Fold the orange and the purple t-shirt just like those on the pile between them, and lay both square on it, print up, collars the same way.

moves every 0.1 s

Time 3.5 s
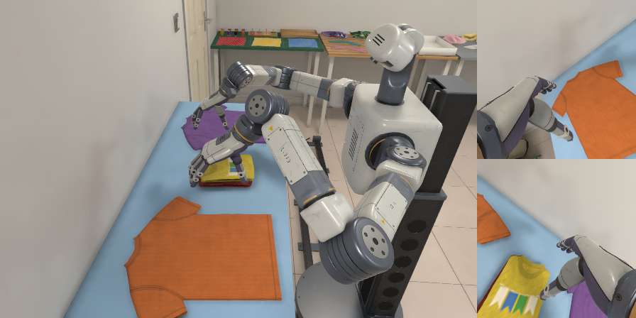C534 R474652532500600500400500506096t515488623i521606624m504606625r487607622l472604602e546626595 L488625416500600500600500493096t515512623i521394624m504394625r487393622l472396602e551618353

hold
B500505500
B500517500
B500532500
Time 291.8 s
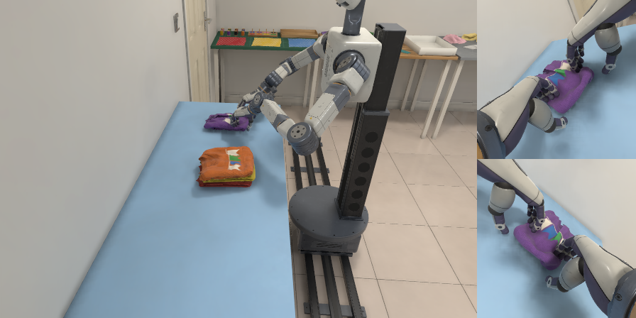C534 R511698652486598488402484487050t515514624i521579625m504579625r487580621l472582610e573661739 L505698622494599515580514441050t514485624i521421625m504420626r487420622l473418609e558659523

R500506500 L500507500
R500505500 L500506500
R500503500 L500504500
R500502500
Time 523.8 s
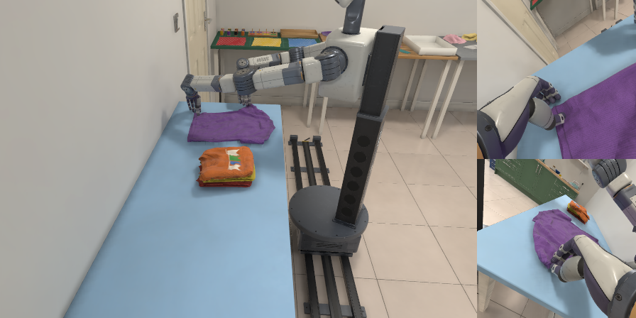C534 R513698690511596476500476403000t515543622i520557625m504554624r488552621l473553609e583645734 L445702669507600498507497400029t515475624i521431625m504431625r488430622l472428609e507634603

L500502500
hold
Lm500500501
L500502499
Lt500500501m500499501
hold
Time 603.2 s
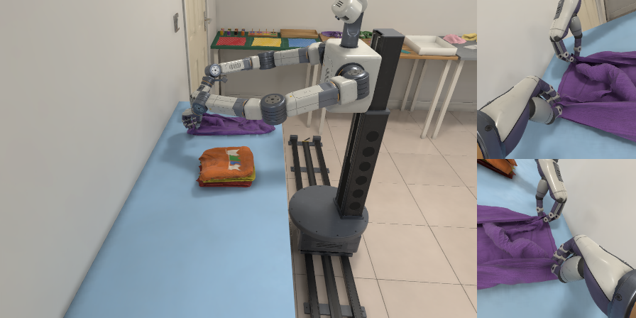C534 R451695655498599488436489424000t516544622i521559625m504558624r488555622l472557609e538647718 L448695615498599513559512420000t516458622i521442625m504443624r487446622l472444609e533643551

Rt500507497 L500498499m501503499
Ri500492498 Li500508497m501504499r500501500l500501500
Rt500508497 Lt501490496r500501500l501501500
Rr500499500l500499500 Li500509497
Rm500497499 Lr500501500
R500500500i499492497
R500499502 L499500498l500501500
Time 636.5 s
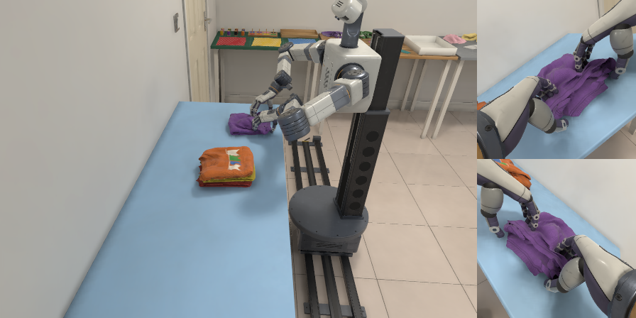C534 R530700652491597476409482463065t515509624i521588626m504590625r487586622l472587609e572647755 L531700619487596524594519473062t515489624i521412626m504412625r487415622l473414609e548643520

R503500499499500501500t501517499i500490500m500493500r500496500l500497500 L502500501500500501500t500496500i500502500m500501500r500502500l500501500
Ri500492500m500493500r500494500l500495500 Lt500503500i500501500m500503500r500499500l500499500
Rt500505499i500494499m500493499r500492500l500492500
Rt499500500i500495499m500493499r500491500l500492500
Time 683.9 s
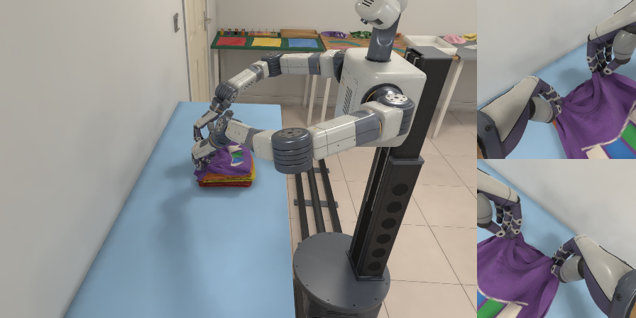C534 R466680546508597476402503479000t516542622i521556625m504555624r487553621l472554610e537624629 L469680513507597524599497485000t516455622i521446624m504444624r487448621l472445609e532613428

R498501500500500502500t499490502i500506500m500507501r500508500l500507500 L497501500500500502500t499513503i500493501m500494501r500490500l501492500
R497500500499500504500t499488502i500508501m500508501r500509500l500507500 L497500500501500504500t499514503i500491501m500493501l501491500
R496500500499500506500t499490501i500507500m500506500r500508500l500509500 L497500500501500506500t500511501i500493500m500494500r500492500l500492500
R495500500498500506500t500493500i500505500m500505500r500507500l501507500 L495499499501500507500t500506500i500495500m500496500l500494500
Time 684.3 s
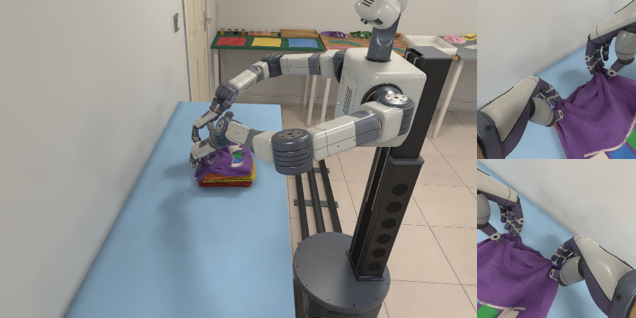C534 R465680546505597476402500479016t515532624i521563625m504563625r487562621l472562610e537625630 L468680513503597524599500485015t515468624i521438625m504438625r487438621l473436609e532614428

R494499500498500507500t500495500i500504500m500504500r500505500l500507500 L494499499501500507500t500505500i500495500m500495500r500494500l500495500
R493498500498500507500t500496500i500504500m500504500r500504500l500505500 L493499499501500507500t500505500i500495500m500495500r500495500l500496500e502502497
R493499500499500506500 L492499499501500506500l500497500
R492499500499500505500t500497500i500503500m500503500r500503500l500503500 L491498499501500505500t500503500i500498500m500497500r500497500l500497500
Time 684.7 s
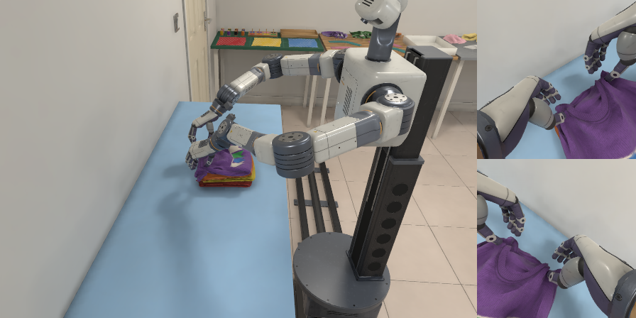C534 R462679546495596473403489479028t515525624i521569625m504568625r487569621l472571610e539626630 L464679513493596525598511485029t515475624i521431625m504431625r487431621l472429609e533615427

R491498501499500504500 L491497498501500504500i500499500
R490495501499500503500 L492496498501500503500i500499500
R492493501 L493494498l500499500
R494490500 L494491499
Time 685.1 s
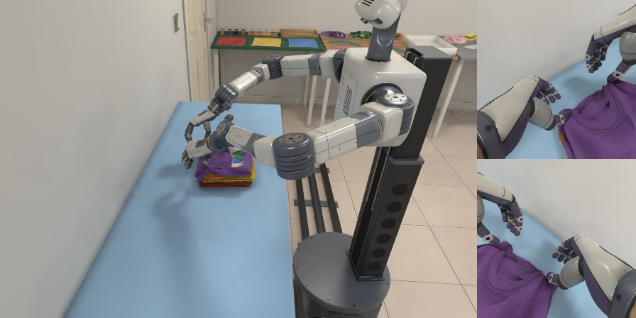C534 R458678547491596472403485479032t515523624i521570625m504570625r487571621l472573610e538627630 L461678512489596527598515485032t515477624i521430625m504429625r487429621l472427609e533616427

R496487501 L495486500
R497484501 L498484499
R501482502 L501481499
R504481501 L503480499e500486498
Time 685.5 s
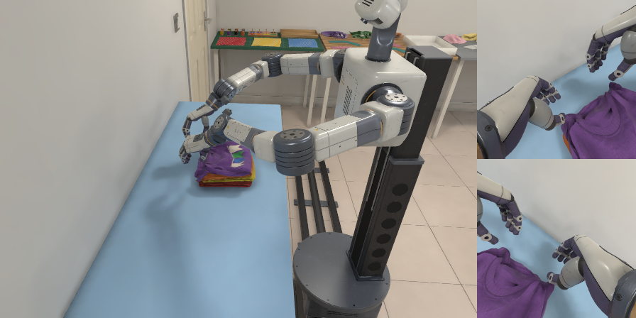C534 R457672547491596472403485479032t515523624i521571625m504570625r487571621l472573610e538624630 L460673512489596527598516485032t515477624i521430625m504429625r487429621l472427609e533612426

R506482501e502490506 L506482499
R507485501e502491505 L508485499
R507488502e503493505 L507489499
R506493501e503495505 L505493499
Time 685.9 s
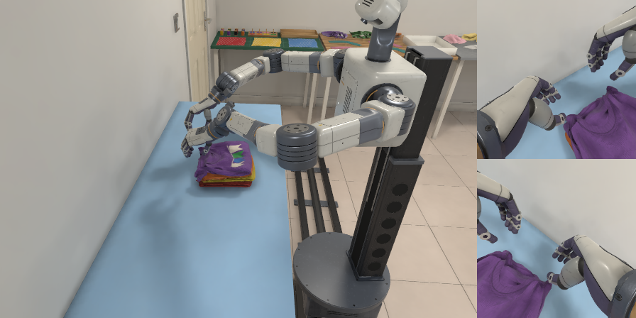C534 R460665548491596472404484479032t515523624i521571625m504570625r487571621l472573610e539621632 L463665512489596527598516485032t515477624i521430625m504429625r487429621l472427609e534608424

Re501498502 L503496500
R501499500
R500500500
hold
hold
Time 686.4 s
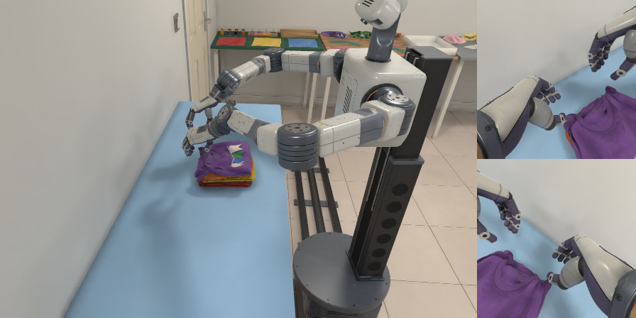C534 R460664548491596472403485479032t515523624i521571625m504570625r487571621l472573610e539620633 L463664512489596527598515485032t515477624i521430625m504429625r487429621l472427609e534607424

R502503500500500499500t500502500i500499500r500496500l500497500 L502503501499500499500t500498500r500504500l500504500
R504507499501500497500t501507499i500497500m500499500 L504507502499500497500t501493499i500503500m500501500
R506511499501500495500t500502500i500499500m501500500 L506511502499500494500t500498500i500501500
R507513499501500494500t501506499i500497499m500498500 L507514502500500493500t500494499i500503500m500502500
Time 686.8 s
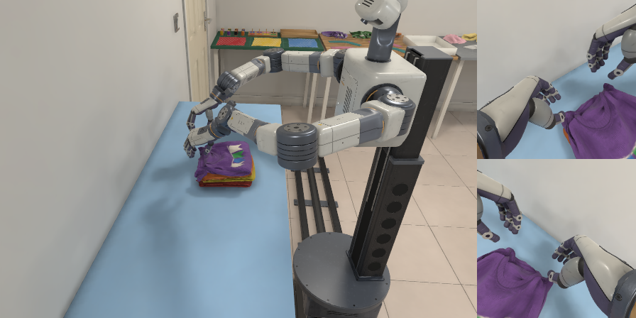C534 R462666548494596473403488479027t515527624i521569625m504570625r487567621l472570610e539620633 L465666512493596526598511485027t515473624i521431625m504430625r487432621l472430609e534607425

R508516499501500494500t500499500i500499500m500500501 L508516502500500492500t499500500i500501500m500501500
R508517498501500494500t500505499i500497500m500499500 L508517503499500492500t500495499i500503500m500501500
R507517499501500494500t500499501i500501501 L507517502499500493500t500501500i500501500
R505516499501500495500t500505499i500498499m500498499 L506517502499500495500t501495499i500503499m500502499
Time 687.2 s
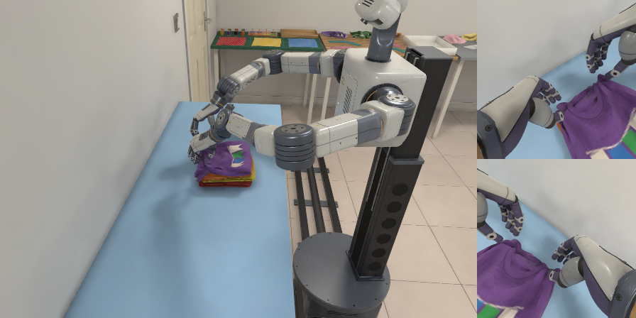C534 R465673547503597474402497479023t515530623i521567625m504569625r487567621l472570610e538622631 L468673513503597525599501485022t515470623i521434625m504431625r487433621l472431609e533609427

R503516500501500497500t500499500i500499500m500499500 L504516501500500497500t500503501i500499500m500502500
R502515499t500497500i500500501m500498500 L502515501500500498500
R501515500t499496501i500501500 L500515500i500499501
R501514500i500501500 L500514500
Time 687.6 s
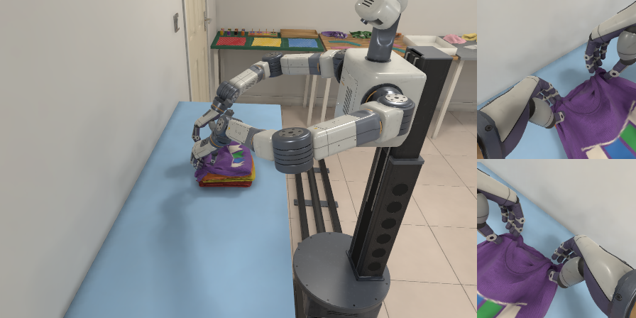C534 R467680547505597475402500479024t515528624i521567626m504567625r487567621l472570610e538625631 L470680513507597525599497485024t515472624i521433625m504433625r487433621l472431609e532613428

R500511500t500499501e500502499 L500512500t500501500e499503502
R500509500 L500509500
R500506500 L500506500
R500505500 L500505500
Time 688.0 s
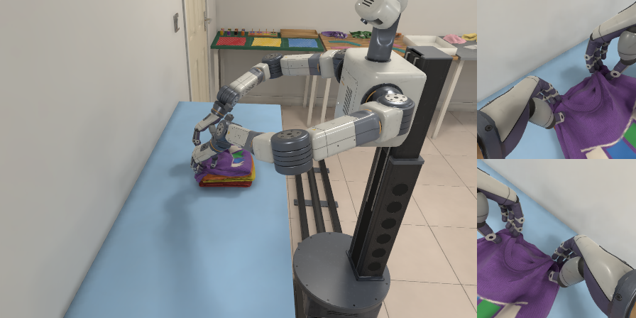C534 R467683547505597475402500479025t515527625i521567625m504567625r487567621l472570610e538626630 L470684513507597525599497485024t515473624i521434626m504433625r487433621l472431609e532614428

hold
R500501500 L500501500
hold
hold
hold
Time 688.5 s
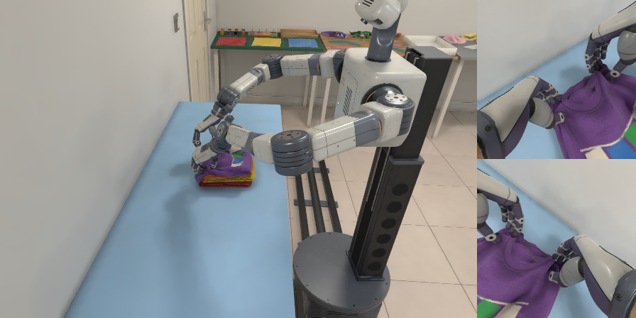C534 R467684547505597475402500479025t515527625i521567625m504567625r487567621l472570610e538626630 L470684513507597525599497485024t515473624i521434626m504433625r487433621l472431609e532615428

R498501500501500494500 L499501500500500496500
R497502499501500488500 L498503500499500492500
R496503499502500487500 L496503500499500489500t500501500
R497503499502500488500t500501500i500499500r500496500l500495500 L497503500499500488500t501500500i500501500r500504500l500504500
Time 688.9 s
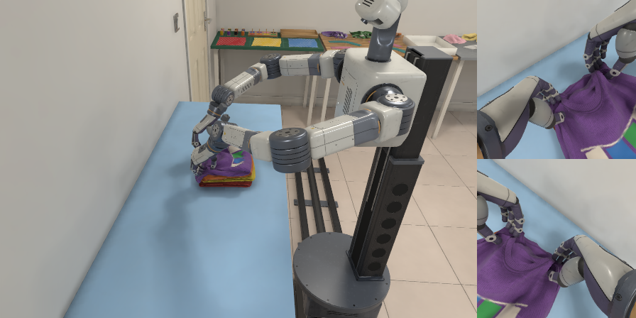C534 R466685547517596476403512479025t515527625i521567625m504567625r487567621l472570610e535625626 L469685513516596524598488485025t515473624i521434626m504433625r487433621l472431609e531614431

R497502499502500492500t500507498i500497499m500499500r500495500l500494500 L497502500499500492500t501495499i500504499m500501500r500506500l500506500
R498501499501500496500t501512497i500494499m500498500 L498501501499500496500t501489497i500506498m500502499
R498500499t501514496i500493498m500497499 L498500500t501486496i500507498m500503499r500503500
R497500500m500497499r500499500 L497500501m500503499l500502500
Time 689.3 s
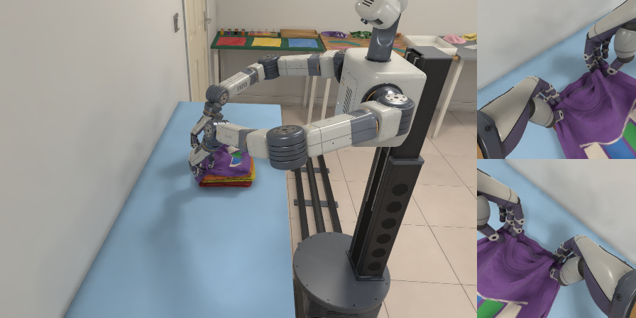C534 R466685546525594478404520479011t516538622i521562624m504565625r487562621l472564610e533625623 L469686513524595523597479485012t516464622i521440624m504435624r487439621l472436609e529614434

R496500500500500502500t500506498i500497499m500497499r500498500l500498500 L496500501500500502500t500494499r500501500
R496500499499500503500 L497500501501500504500i500502500m500502500r500502500
R497499499499500504500i500498500 L498499500501500504500t500498500m500502500l500502500
R499499500499500505500t500502500m500499500r500499500 L498499500501500505500t500497500i500503500m500502500r500502500
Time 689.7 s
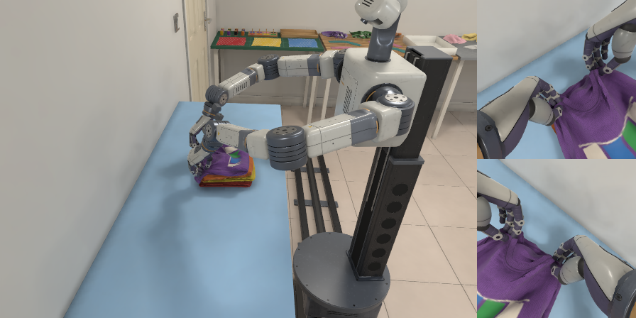C534 R464685546521595477404517479003t516542620i521559624m504562624r487560621l472562610e533625623 L467686514520595523597483485004t516459621i521442624m504438624r487440622l472438609e530614433

R500499500499500506500m500499500l501499500 L498499500501500506500t500496499m500502500r500502500l500503500
R500500500499500506500t500503499i499498499m500499500r500499500 L500500500501500506500i499503499m500502500r500502500
R500500500499500504500i499497499m500498500r500498500l500498500 Lt500496499i499504499m500503500r500503500l501502500
Rt500503499
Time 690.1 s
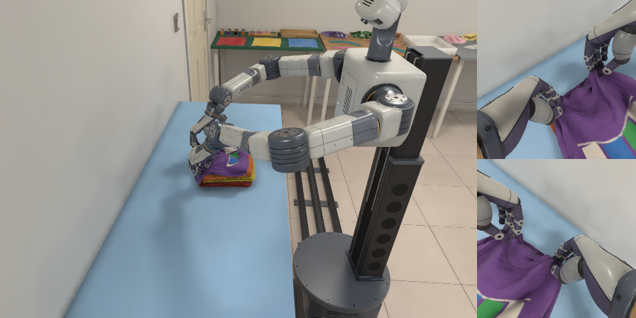C534 R464685546515596476403510479002t516543621i521559624m504561624r487560621l473561610e535626626 L467685514513596524598490485001t516458621i521443624m504440624r487442622l472441609e530615432

Lt500495499i500504499l500501500
L500500500i500505499m500501500r500501500l500502500
Lt500494498m500501500r500501500
Rt501503499 L500500500500500501500i500506499m500502500r500502500l500502500
Ri500496499 Li500506498
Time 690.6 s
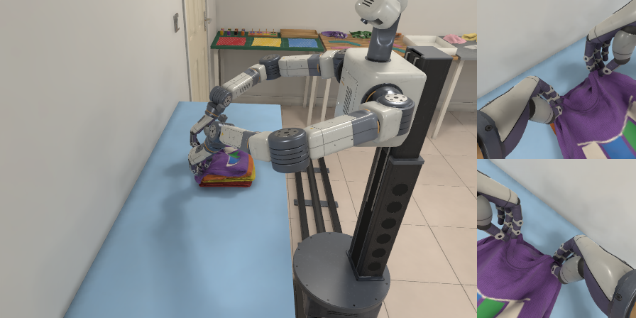C534 R464685546514596476403509479001t516543621i520559624m504560624r487558621l472560610e535626626 L467685514512596525598491485000t516458622i521444625m504443624r487446622l472444609e530615431

Lt500493498m500502500l500501500
Rt500504499m500499500r500499500 Li500507498r500501500l500501500
Rl500499500 Ll500501500
Lt500492497m500502499r500501500l500501500
Ri500496499 Li499508497r500502500l500502500
Rm500499500
hold
Rt500505499r500499500
Ri500495499l500499500
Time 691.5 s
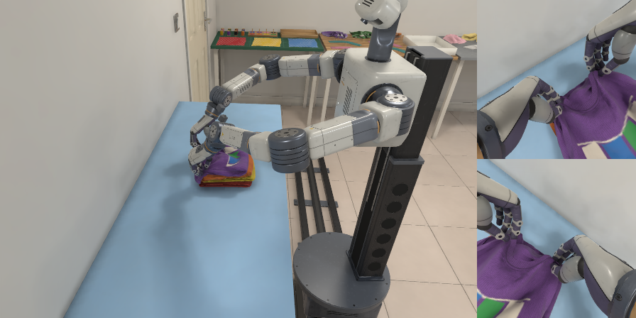C534 R464685546514596476403509479000t516544622i521559624m504559624r487556621l472559610e535626626 L467685514512596525598491485000t516458622i521444625m504444624r487449622l472447609e531615431

Rm500499500
Rm500498499r500499500l500499500
Rt501506498i500494498l501499500
Rm500498499r500499500
Rm500498500
hold
Rr500499500l500499500
Ri499493498
Rm500498499
hold
Rt500507497
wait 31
R500498500 L500498500
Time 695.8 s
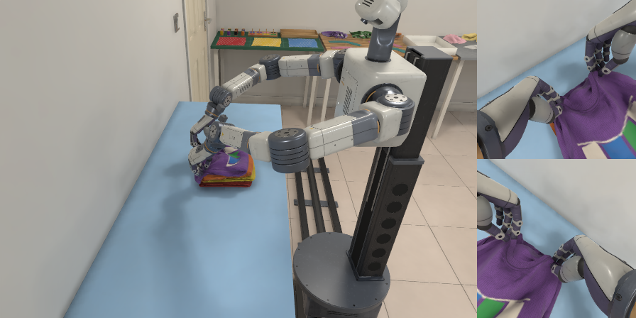C534 R464685546514596476403509479000t516543622i520558625m504557624r487554621l473556610e535626626 L467685514512596524598491485000t516458622i521444625m504444624r487449622l472447609e531615431

R500496501 L500496499e500494499
R500493501500500499500e499493501 L500493499500500499500
R500492501500500498500 L500492498500500498500
R500493501500500498500 L500493498499500498500
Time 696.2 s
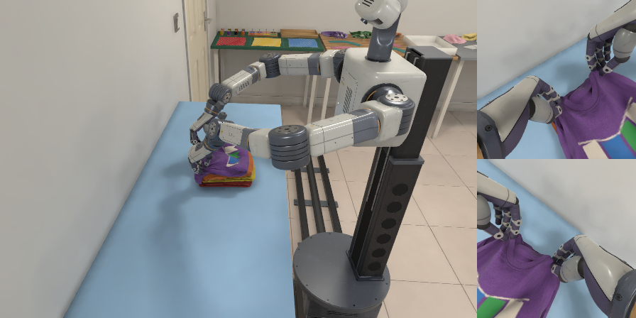C534 R464682547515596476403510479000t516543622i520558625m504557624r487554621l473556610e535624626 L467683513513596524598490485000t516458622i521444625m504445624r487449622l472447609e530612431

R500495502501500498500 L500494498499500498500
R500496502 L500496498
R500497502 L500498498
R500499501t500503499i500496499m500499500r500501500l500501500 Lt500496498i500505498m500499500r500497500l500497500
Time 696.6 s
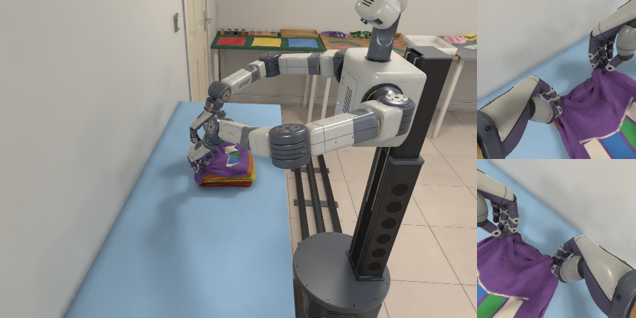C534 R464681547517596477403512479000t516543622i520558625m504557624r487554621l473556610e535623626 L467681512515596524598488485000t516458622i521444625m504445624r487449622l472447609e531611431

R499500500499500502500t500493501i500502500m500504501r500507500l500506500 L499500499501500502500t499505501i500498500m500495501r500492500l500493500
R498501500499500504500t499487502i501505500m500506501r500509500l501505499 L498500500501500504500t499512502i500493500m500492501r501493499l500489500
R498501500499500506500t499486502i501507500m500506501r500509500l501506499 L498501500501500506500t499512502i500492500m500493501r500492500l500490500
R497500500498500508500t499490501i500507500m500506500r500507500l500507500 L498500500501500508500t500511501i500492500m500494500r500491500l500492500
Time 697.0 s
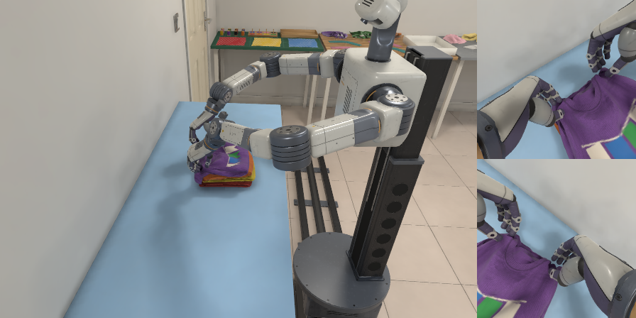C534 R463681547512596476403507478016t515532624i521563625m504563625r487563621l474562609e535624627 L466681512510596525599493485014t515467624i521438625m504437625r488441621l472436609e531612430

R497500500498500509500t500493500i500505500m500505500r500506500l499509500 L497500499501500509500i500495500m500495500r500492501l500494500
R496499500498500510500t500496500i500504500m500504500 L496499500501500510500t500505500i500496500m500496500r500494500l500495500
R495499500498500510500t500496500i500503500m500504500r500503500l499505500 L495499500502500510500t500504500i500496500m500496500r500495500l500495500
R494499500497500509500 L494499499502500509500e503504495
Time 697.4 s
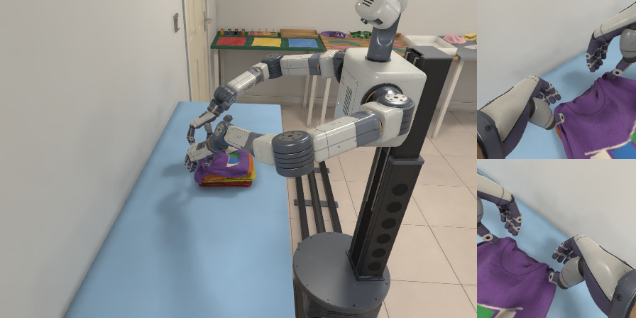C534 R460680547497596473403491479029t515525624i521569625m504569625r487569621l472572609e538626630 L464681512496596527598509485029t515475624i521432625m504431625r488431621l472428609e533615427

R493499501498500507500t500497500i500502500m500502500r500502500l500502500 L493498499501500507500t500503500i500497500m500497500r500497500l500497500e502503497
R492498501499500505500 L493498499501500505500e501504499
R492497500499500503500i500502500m500501500r500502500l500502500 L493498499501500503500e501503499
R494495500l500501500 L493495498500500502500r500499500e500499500
